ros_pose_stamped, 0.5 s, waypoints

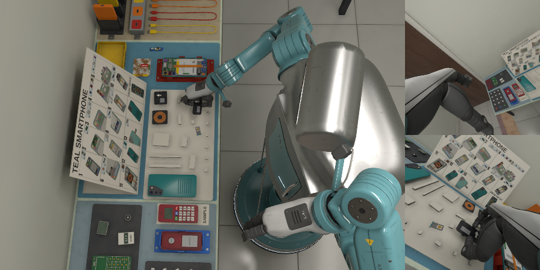R 314 -313 877, 4 13 -99, 94 -33 0, 14, tips 17 26 107, 17 67 108, 6 45 65. L 256 198 1483, 0 0 -100, -100 0 0, 96, tips 15 12 123, 21 -106 124, 4 -106 125. Base. Camera 387 268 2296, -4 -32 -95, -97 24 -4
right_pose: {position: {x: 0.3142, y: -0.3132, z: 0.8766}, orientation: {x: -0.815, y: -0.576, z: -0.055, w: 0.040}}
right_gripper: {position: 0.0144}
right_thumb: {thumb_x: 0.0171, thumb_y: 0.0263, thumb_z: 0.1067}
right_index: {index_x: 0.0172, index_y: 0.0668, index_z: 0.1080}
right_middle: {middle_x: 0.0064, middle_y: 0.0446, middle_z: 0.0647}
left_pose: {position: {x: 0.2560, y: 0.1980, z: 1.4833}, orientation: {x: 0.707, y: -0.707, z: 0.000, w: 0.002}}
left_gripper: {position: 0.0960}
left_thumb: {thumb_x: 0.0152, thumb_y: 0.0120, thumb_z: 0.1231}
left_index: {index_x: 0.0212, index_y: -0.1057, index_z: 0.1242}
left_middle: {middle_x: 0.0041, middle_y: -0.1062, middle_z: 0.1253}
base: {forward: 0.0000, left: 0.0000, turn_left: 0.000}

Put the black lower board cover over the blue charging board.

right_pose: {position: {x: 0.2766, y: -0.4227, z: 0.8710}, orientation: {x: -0.808, y: -0.584, z: -0.059, w: 0.039}}
right_gripper: {position: 0.0000}
right_thumb: {thumb_x: 0.0172, thumb_y: 0.0303, thumb_z: 0.1053}
right_index: {index_x: 0.0177, index_y: 0.0619, index_z: 0.1060}
right_middle: {middle_x: 0.0064, middle_y: 0.0447, middle_z: 0.0648}
left_pose: {position: {x: 0.2557, y: 0.1984, z: 1.4832}, orientation: {x: 0.707, y: -0.707, z: 0.000, w: 0.001}}
